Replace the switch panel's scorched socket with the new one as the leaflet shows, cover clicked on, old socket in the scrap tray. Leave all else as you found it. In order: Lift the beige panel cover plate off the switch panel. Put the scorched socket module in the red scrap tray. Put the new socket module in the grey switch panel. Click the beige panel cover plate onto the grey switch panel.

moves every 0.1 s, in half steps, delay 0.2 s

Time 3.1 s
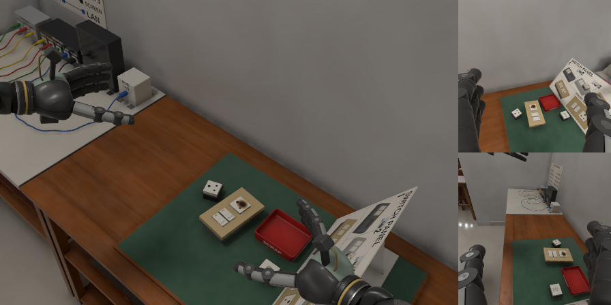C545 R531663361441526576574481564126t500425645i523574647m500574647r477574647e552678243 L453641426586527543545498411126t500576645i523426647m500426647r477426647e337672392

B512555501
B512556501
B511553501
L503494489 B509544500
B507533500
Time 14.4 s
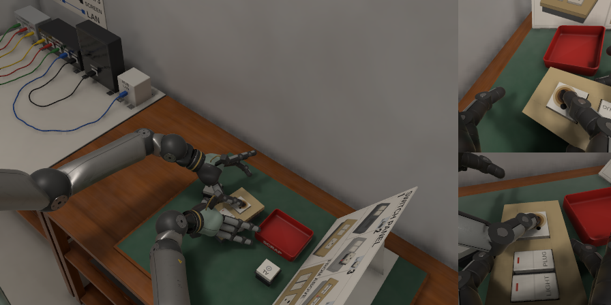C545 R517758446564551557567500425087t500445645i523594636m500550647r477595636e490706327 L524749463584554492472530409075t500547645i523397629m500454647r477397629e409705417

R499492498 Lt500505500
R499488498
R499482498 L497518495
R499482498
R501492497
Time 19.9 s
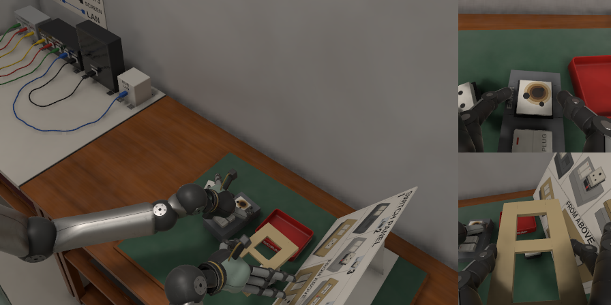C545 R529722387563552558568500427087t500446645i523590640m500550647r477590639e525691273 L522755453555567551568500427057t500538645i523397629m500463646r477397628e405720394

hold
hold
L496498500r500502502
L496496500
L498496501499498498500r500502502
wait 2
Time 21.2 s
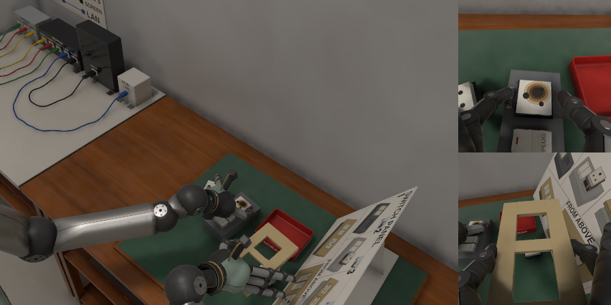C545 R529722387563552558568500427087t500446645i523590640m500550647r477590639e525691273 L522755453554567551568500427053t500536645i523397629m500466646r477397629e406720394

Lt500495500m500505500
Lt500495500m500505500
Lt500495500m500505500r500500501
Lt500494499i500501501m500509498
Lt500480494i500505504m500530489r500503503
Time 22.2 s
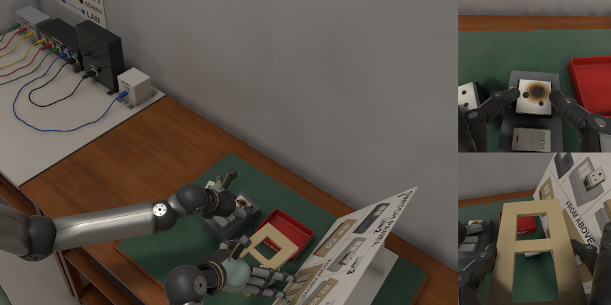C545 R529722387563552558568500427087t500446645i523590640m500550647r477590639e525691273 L522753453554567551569500427036t500528644i523403634m500474646r477401633e405720395

L520432487498520501500t500473490i500507504m500541480r500507505
L540458476499532503500t500479493i500507504m500533486r500507505
L551480472499540503500t500486496i500507504m500524492r500507504
L555494471500544500500i500507504r500506503e545484483
L555502468499546498500t500481494m500529489r500504502e547478490
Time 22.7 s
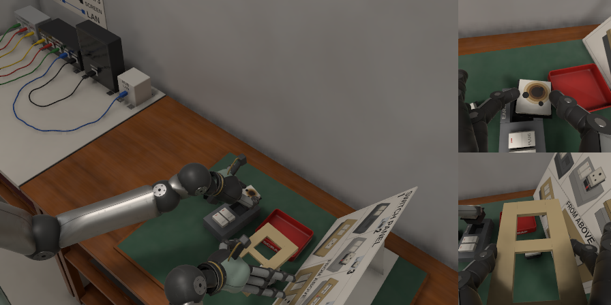C545 R529722387563552558568500427087t500446645i523590640m500550647r477590639e525691273 L529738449561568541555501417037t500528644i523413641m500473646r477411640e409718394

L555504468500546500500t500477492m500534485r500505502
L555502471499544498500t500473490m500539482r500505502
L551508472499542498500t500470488m500543478r500505502
L544524476501532497500t500467485m500546473r500504502
R496498500 L534536484500520496500t500466484m500548471
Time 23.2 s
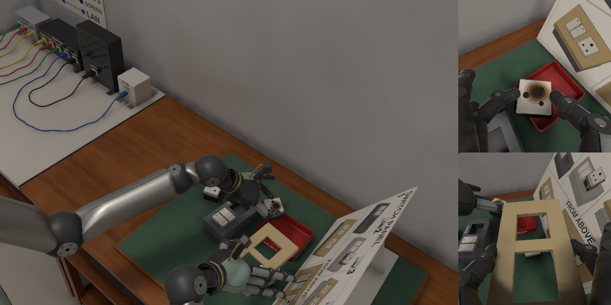C545 R529722387563552558568500427087t500446645i523590640m500550647r477590639e525691273 L545739440572568512517500401037t500528645i523419644m500474646r477419644e422712392

L521538493499510498500t500464483m500549470
L510530501t500476489m500523488
L501516502t500510506i500478485m500483512r500475484
Lt500507506m500487511
Lt500503504m500490509
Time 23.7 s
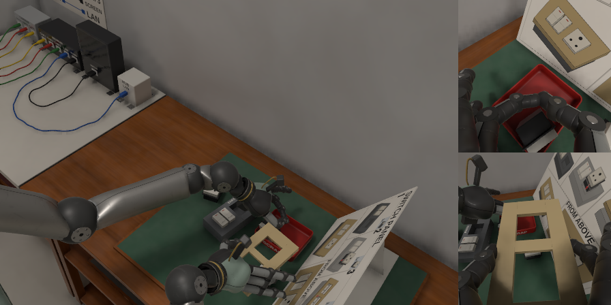C545 R530722387563552558568500427087t500446645i523590640m500550647r477590639e525691273 L552748437574567503503500400000t500511640i523419644m500500637r477422645e429704396

Lt500498502m500498503
L497498499t500494501m500503501
Lt500493500i500499499m500505500
Lt500493499m500505500
Lt500498500m500499500
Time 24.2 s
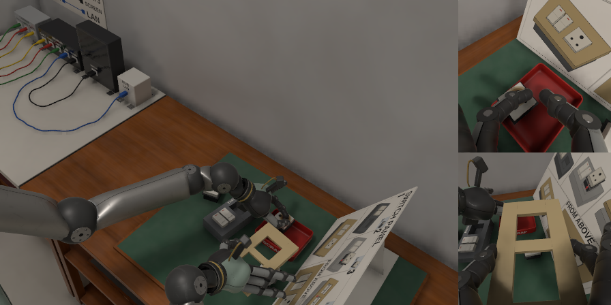C545 R530722387563552558568500427087t500446645i523590640m500550647r477590639e525691273 L552748437574567503504500400005t500514646i523398630m500491647r477398629e429704396

L494490501500498500500t500504500m500494500
L487480505500494500500t500508500m500490500
L473482512501484502500t500511500i500498498m500488500
L458490523503472501500t500512500m500488500
L444498528503462501500t500513500m500488500
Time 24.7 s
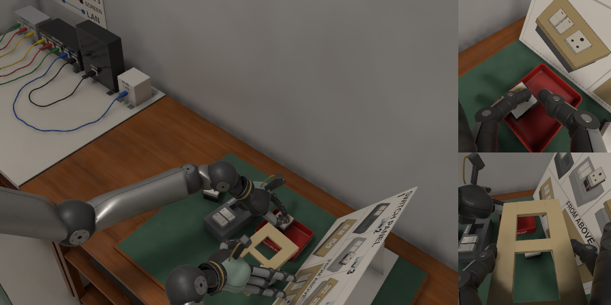C545 R530722387563552558568500427087t500446645i523590640m500550647r477590639e525691273 L551746438574567505507500400010t500515645i523399631m500487647r477398629e428705395

L438498529504458498500t500513500m500488500
L438498529504458495500t500513500m500488500
L439500531504458495500t500512500m500489500
L440500532504458495500
L438500533504458495500e464514513
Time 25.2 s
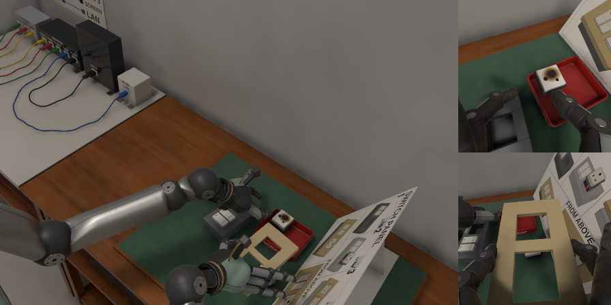C545 R529721387563552558568500427087t500446645i523590640m500550647r477590639e525691273 L536745447568566533542502409045t500532645i523399631m500469647r477397629e415717390

L438500533504458495500e471508518
L438498533504458495500e480504518
L440500532504458495500e489498517
L440500532504458495500e499494519
L441498534506458494500
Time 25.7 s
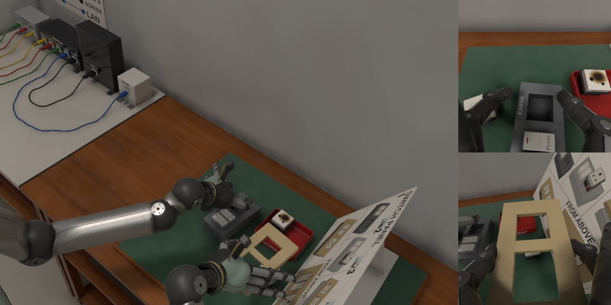C545 R529722387563552558568500427087t500446645i523590640m500550647r477590639e525691273 L519745456553562558573502432057t500538645i523399631m500463647r477397629e406721392

L443500533506460494500
L450502534507464496500
Ri500499501m500441479r500499501 L461506533509472495500
L477512528507482496500
L490518524504490498500
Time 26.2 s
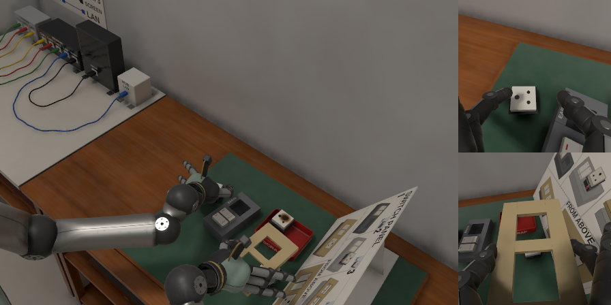C545 R529722387563552558568500427087t500446645i523590640m500550647r477590639e525691273 L504746465532556576592500461057t500538645i523399631m500463647r477397629e406720395

L499514514
L500506504
hold
hold
hold
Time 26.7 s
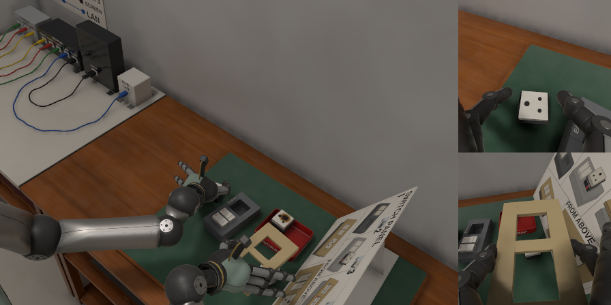C545 R529722387563552558568500427087t500446645i523588640m500550647r477589640e525691273 L502749470528554580594500467057t500538645i523399631m500463647r477397629e408719394

hold
L500510500
L499522498500502500500
L497530499e496502500
L497530499
L497528499
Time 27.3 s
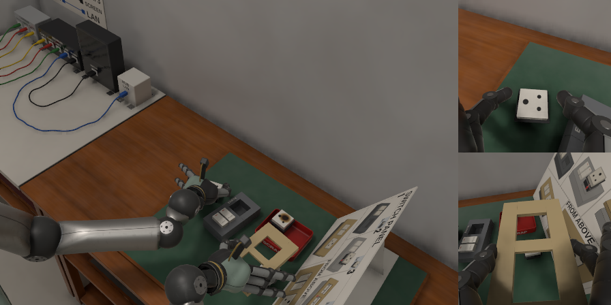C545 R529722387563552558568500427087t500446645i523588640m500550647r477589640e525691273 L503753469529554579594500466057t500538645i523399631m500463647r477397629e408719394

L499524498
L497514499
hold
hold
hold
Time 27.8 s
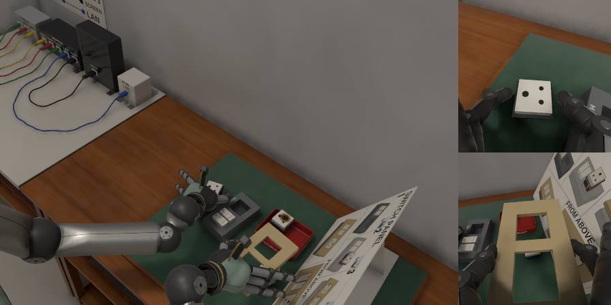C545 R529722387563552558568500427087t500446645i523588640m500550647r477589640e525691273 L503759469529554579594500466057t500538645i523399631m500463647r477397629e407720393

hold
L498498501t500498500i500498498m500502500
Lt500495500m500505500
L498496501
Lt500495500i500498498m500505500
Lt500494500m500505500
Lt500494500m500505500
Lt500494500m500505500
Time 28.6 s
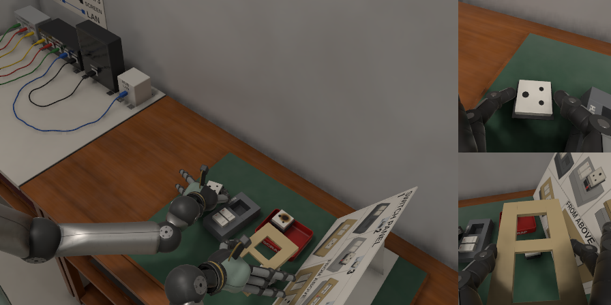C545 R529722387563552558568500427087t500446645i523588640m500550647r477589640e525691273 L503759470529554579594500466047t500534645i523400631m500469647r477397629e407720393

Lt500494500m500505500
Lt500486496i500499499m500520494r500501501
L498496501t500474490i500502501m500539482r500504504
L498484501t500464482i500505504m500552468r500507506
L497464499i500506505m500551469r500507506
L499438498t500465483i500505503m500552469r500507505
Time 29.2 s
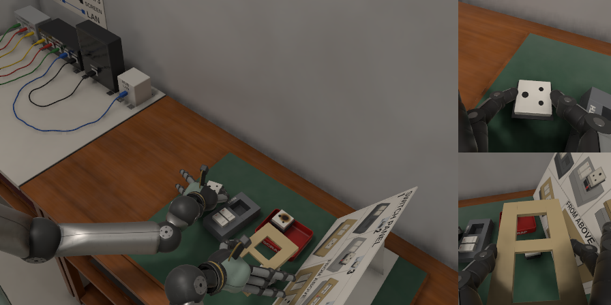C545 R529722387563552558568500427087t500446645i523588640m500550647r477589640e525691273 L503759470529554579594500466038t500528645i523401633m500472647r477399630e407720393

L500420496500502500500i500503502r500507505e502490521
L511424483498512501500i500502502e494494522
L526440468497524499500i500506503r500507504e486502512
L535468456499532498500i500504502
L540486449502536499500i500501500r500505503
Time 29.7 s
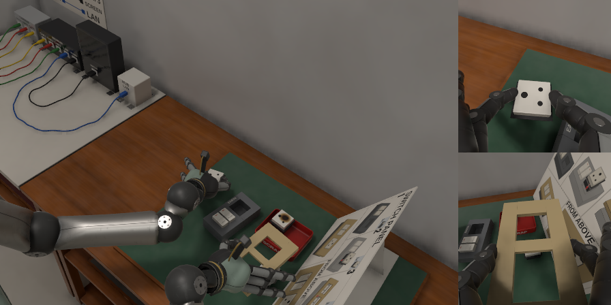C545 R529722387563552558568500427087t500446645i523588640m500550647r477589640e525691273 L504743468532554578593500462036t500526644i523409639m500472646r477409638e407719397

L540498449502538499500r500506503
L541500450502536499500
L536512462502530499500
L533524477501522497500r500504501e495504491
L523530492499514498500
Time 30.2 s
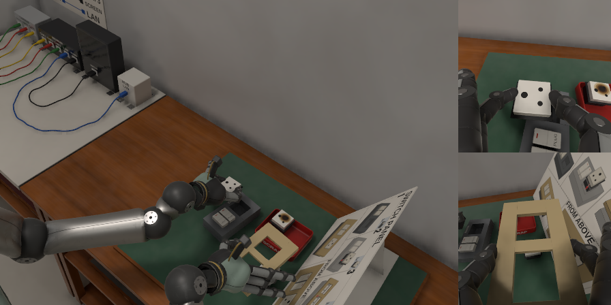C545 R529722387563552558568500427087t500446645i523588640m500550647r477589640e525691273 L516739455554554564576500435036t500526644i523417644m500472647r477418643e401722394

L513526502
L504514503
L499502503
hold
hold
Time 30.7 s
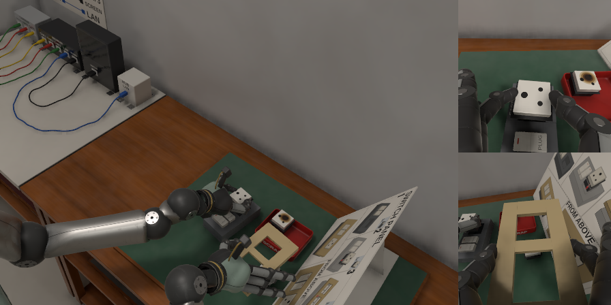C545 R529722387563552558568500427087t500446645i523588640m500550647r477589640e525691273 L522746452562554558568500427036t500526644i523417644m500472647r477422644e401723392

hold
L500502500502498499500
L500508500
L500510500502498499500
L499510498502498499500
L501508497502498499500
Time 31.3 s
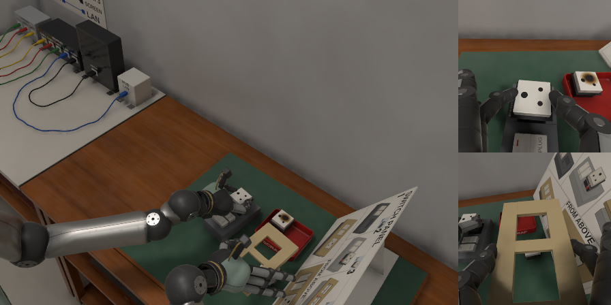C545 R529722387563552558568500427087t500446645i523588640m500550647r477589640e525691273 L522747453561553558569500428036t500526644i523417644m500472647r477422644e401723392

L499508498500498500500
L498508501
L497510499
L497510499
L497510499
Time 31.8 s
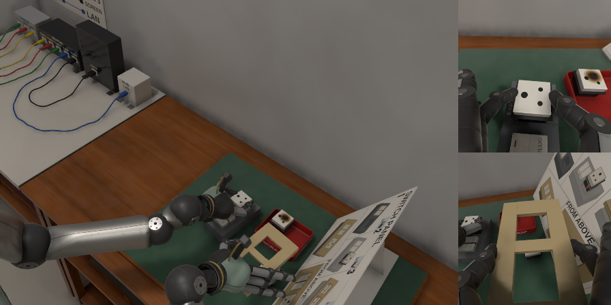C545 R529722387563552558568500427087t500446645i523588640m500550647r477589640e525691273 L523750453561553560570501429036t500526644i523417644m500472647r477422644e402722391

L498510501
L498510501
L497510499
L497510499
L498510501
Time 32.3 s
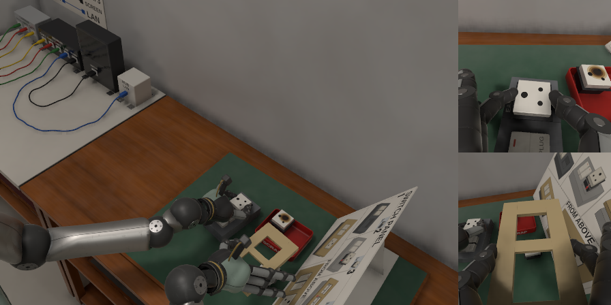C545 R529722387563552558568500427087t500446645i523588640m500550647r477589640e525691273 L523753453560553560570501429036t500526644i523417644m500472646r477422644e402723390

L498508501
L497508499
L497510499
L498508501
L498510501
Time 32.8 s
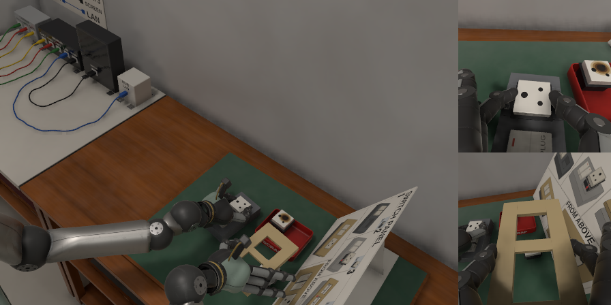C545 R529722387563552558568500427087t500446645i523588640m500550647r477589640e525691273 L523756453561552560570500429036t500526644i523417644m500472646r477422644e402723390

L498498501
hold
hold
hold
hold
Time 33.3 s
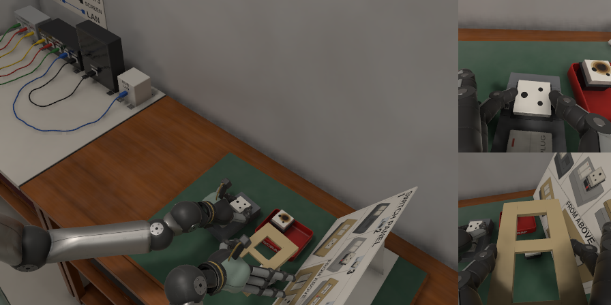C545 R529722387563552558568500427087t500446645i523588640m500550647r477589640e525692273 L523756453560553560570501429036t500526644i523417644m500472646r477422644e403723390

hold
L497500499t500482494i500497498m500530489
Lt500499500i500499500m500501500
Lt500501500m500499500
hold
L498500501t500501500
R495498503 L498496501t500501500m500501500r500498499
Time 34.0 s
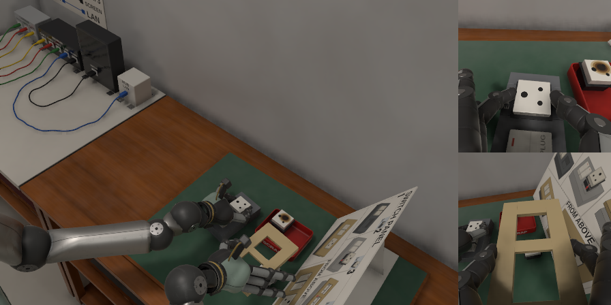C545 R529722387563552558568500427087t500446645i523588640m500550647r477589640e525692273 L523756453561552560570501429040t500528645i523417644m500470647r477422644e403723390

R492504515 L498482501t500506500i500495497m500496500r500493497
R489510533 L496462502t500510500i500489493m500492500r500485492
R483518557 L489436508t500510500i500491494m500492500r500486492
R478526578498502501500 L475422518t500506500i500489492m500496500r500487492
R474530591 L456420533500502500500i500494495r500490493e473500526
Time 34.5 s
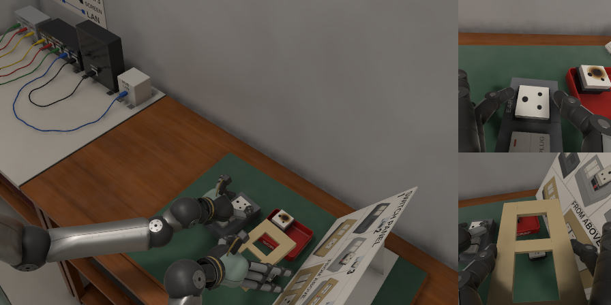C545 R528723392563552558568500427087t500446645i523588640m500550647r477589640e524693276 L522751453561553560570501429052t500535645i523410639m500465647r477412640e402723390

R474532596498500501500 L441430543498502501500m500501500r500492494e461504528
R475532597498500501500 L434432549498502501500i500496497r500495496e461504521
R474534596499500503500 L434434549r500497497e468504513
R476532595499500503500 L437436548500502500500i500494495e478502505
R478534594 L443444542r500499499e490504499
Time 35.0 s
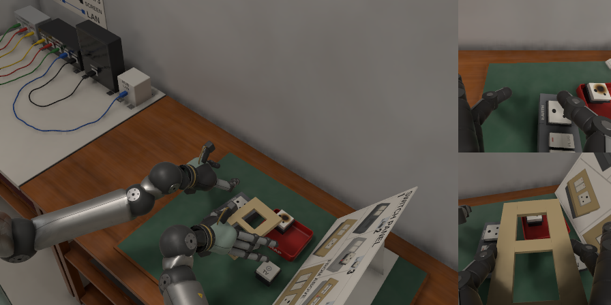C545 R523732418563553556567499426087t500446645i523588640m500550647r477589640e515701299 L509731463561553559569500428058t500539645i523405636m500463647r477398630e394724395

R479534591 L455452534500502500500i500496496r500496496e500502496
R480538586501500502500 L466464525r500496496e506500494
R485546565 L481478515e507498496
R488554536498500501500 Lr500498498e505498502
R494548514 L500496496500500500500
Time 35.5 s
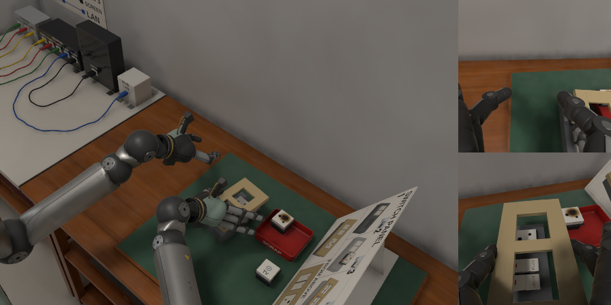C545 R518743443562555556567500425087t500446645i523588640m500550647r477589640e498705321 L497719473562554557568500427058t500539645i523402633m500463647r477400631e391725395

R498536501 L500496496
R500518496 Li500496497
hold
R501498497
Li500496496
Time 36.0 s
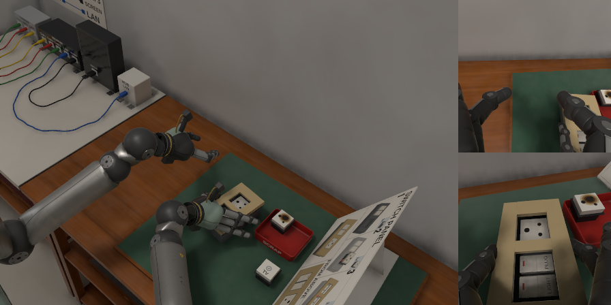C545 R516753446562555555567499425087t500446645i523588640m500550647r477589640e491706326 L496719473562554557568500427058t500539645i523402633m500463647r477401632e391725394

hold
Li500496497
R501496497 L501498497i500497498
R504496495 L502496495i500497497
hold
Li500498498
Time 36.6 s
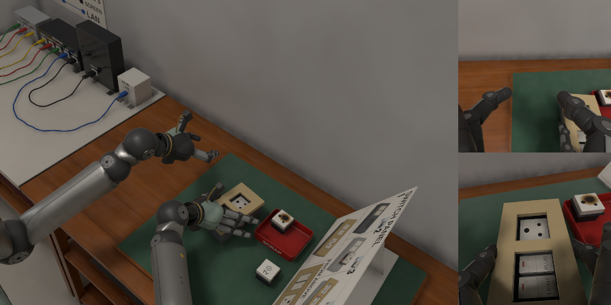C545 R517753446562555555567499425087t500446645i523588640m500550647r477589640e491706326 L497719473562554557568500427058t500539645i523398630m500463647r477401632e391725394

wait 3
R499502498
R499506498
R499510498
R501510497e499498503
R501508497503500501500
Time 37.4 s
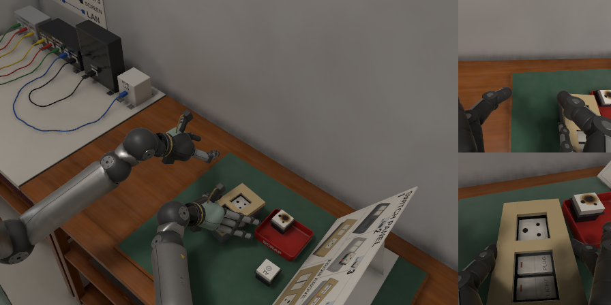C545 R517753446562555555567499425087t500446645i523588640m500550647r477589640e491706326 L497719473562554557568500427058t500539645i523399630m500463647r477401632e391725394

R501508497
R498510496500500500500
R498508496
R499508498
R499510498t500542493m500442479
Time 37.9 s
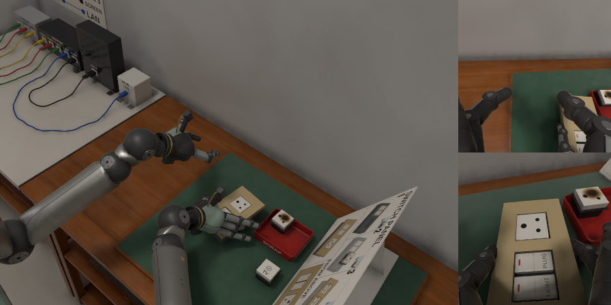C545 R517757446562555556567500425087t500446645i523588640m500550647r477589640e490707326 L497719473562554557568500427058t500539645i523399630m500463647r477401632e391725395

hold
R501498497
hold
hold
hold
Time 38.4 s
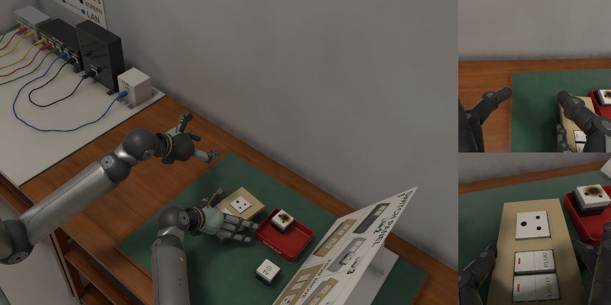C545 R517758446562555556567500425087t500446645i523588640m500550646r477589640e489707327 L497719473562554557568500427058t500539645i523399630m500463647r477401632e391725394

hold
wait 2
R498504496
R498508496
R500512496
R500518496
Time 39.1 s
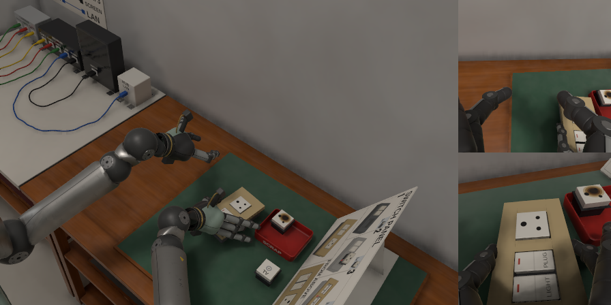C545 R517758446562555556567500425087t500446645i523588640m500551646r477589640e489707327 L497719473562554557568500427058t500539645i523399630m500463647r477401632e391725394

R500522496
R500526496
R500530496t500540494m500439481
R500500500500500500500
R501500497
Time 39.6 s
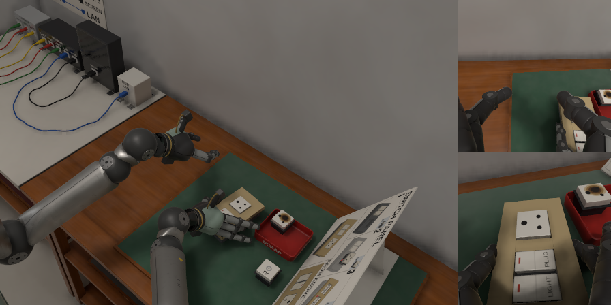C545 R517758446562554556567501425087t500447645i523588640m500551646r477590639e488707327 L496718473562554557568500427058t500539645i523399630m500463647r477401632e391724395

R501502497500500500500
hold
hold
hold
R500502496
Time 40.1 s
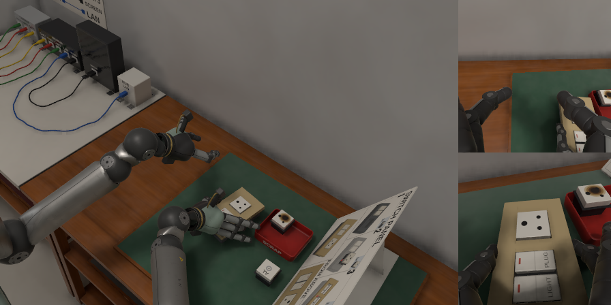C545 R517758446562555556567500426087t500447645i523588640m500551646r477589640e489707327 L497719473562554557568500427058t500539645i523399630m500463647r477401632e391725395

R500498496
R500496496
R500494496
hold
hold
hold
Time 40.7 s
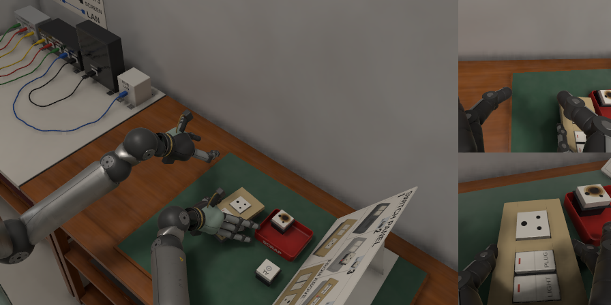C545 R517758446562555556567500426087t500447645i523588640m500551646r477589640e489707327 L497719473562554557568500427058t500539645i523399630m500463647r477401632e391725395

R499498498t500521499m500467496
R499500498t500499500m500500501
Rm500500501
Rm500501500
Rt500500501
R500498496t500499500
R500484496t500496500i500501499m500503500r500501499
R500466496t500492499i500507495m500507500r500507495
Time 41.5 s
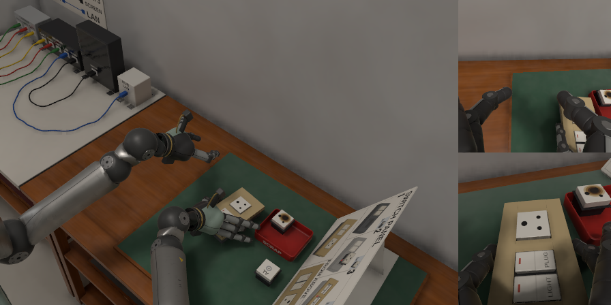C545 R517758446562555556567500426092t500444645i523588640m500554646r477589640e489707327 L497719473562554557568500427058t500539645i523399630m500463647r477401632e391725395

R494442485t500491499i500511492m500508500r500510492
R489430467t500495500i500509493m500505500e539492475
R482432446t500499500i500506495r500507494e551490464
R476442431i500504497r500508493
R472452427
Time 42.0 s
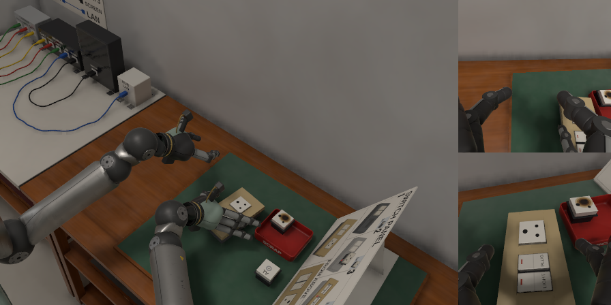C545 R516747443562555556567500426107t500436644i523597634m500561646r477595635e494706323 L497719473562554557568500427058t500539645i523399630m500463647r477401632e391724394

R473456433i500504496r500504496
R479464443i500503497r500504497
R483472457
R490484473
Rr500501499
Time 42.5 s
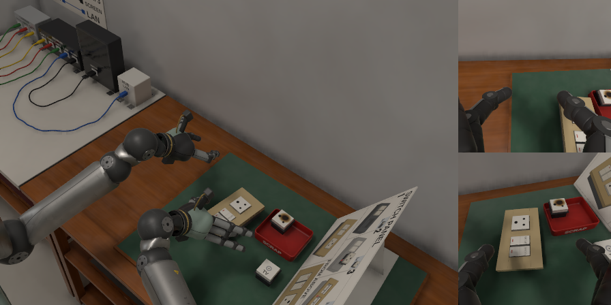C545 R509735426562555556567501426107t500437644i523601630m500561646r477600632e507702313 L497719473562554557568500427058t500539645i523399630m500463647r477401632e391724394

hold
hold
hold
hold
R497498499
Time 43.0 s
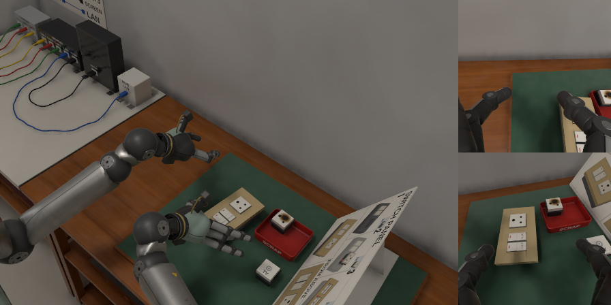C545 R508733423562555556567500426107t500437644i523602629m500561646r477603629e510699313 L497719473562554557568500427058t500539645i523399630m500463647r477401632e391724394

hold
hold
hold
hold
hold
hold
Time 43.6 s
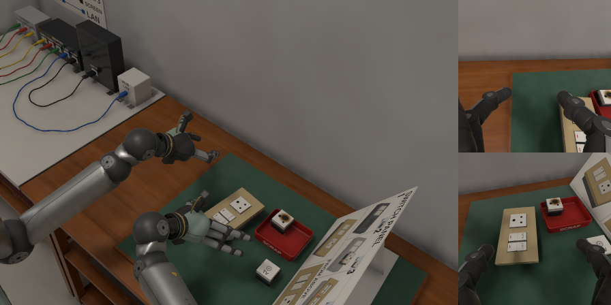C545 R508733423562555556567500426107t500437644i523602629m500561646r477603629e510699313 L497719473562554557568500427058t500539645i523399630m500463647r477401632e391724394

hold
hold
hold
hold
hold
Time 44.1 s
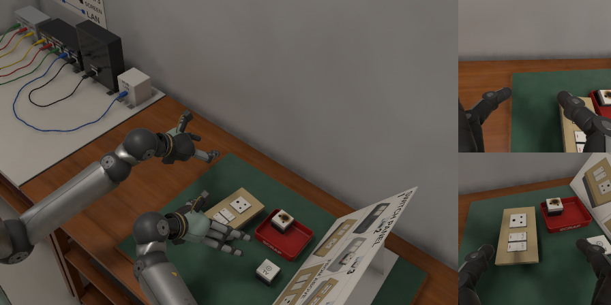C545 R508733423562555556567500426107t500437644i523602629m500561646r477603629e510699313 L497719473562554557568500427058t500539645i523399630m500463647r477401632e391724394

done
